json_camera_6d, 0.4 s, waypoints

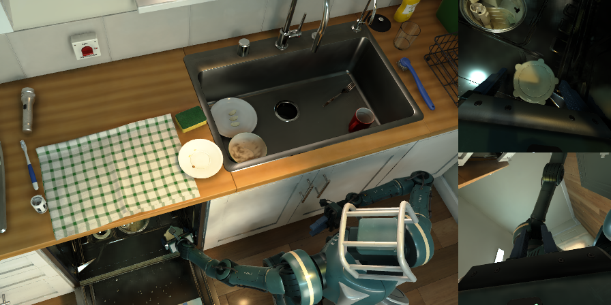R 312 287 1649, -81 45 -39, 7 72 69, 27. L -259 392 2104, -39 -15 91, 86 -40 31, 106. Camera 2241, 9 -48 -87
{"right": {"position": [0.312, 0.287, 1.649], "rotation": [-0.587, -0.530, 0.612, 0.070, 0.720, 0.690], "gripper": 0.027}, "left": {"position": [-0.259, 0.392, 2.104], "rotation": [-0.321, -0.904, -0.283, 0.863, -0.402, 0.305], "gripper": 0.106}}

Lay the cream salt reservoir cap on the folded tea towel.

{"right": {"position": [0.312, 0.286, 1.648], "rotation": [-0.585, -0.535, 0.610, 0.066, 0.718, 0.693], "gripper": 0.027}, "left": {"position": [-0.260, 0.396, 2.105], "rotation": [-0.310, -0.909, -0.277, 0.862, -0.392, 0.322], "gripper": 0.095}}
